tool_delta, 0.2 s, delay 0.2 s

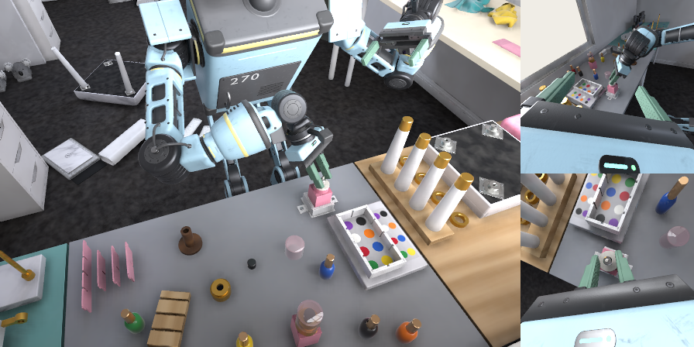R 149 626 532, 44 83 -34, -61 0 -79, 29. L 305 412 730, -58 27 -77, -69 34 64, 110. Base. Camera 737, -1 75 66, 100 2 0

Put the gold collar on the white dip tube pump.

R495527459500496501505 B500500500
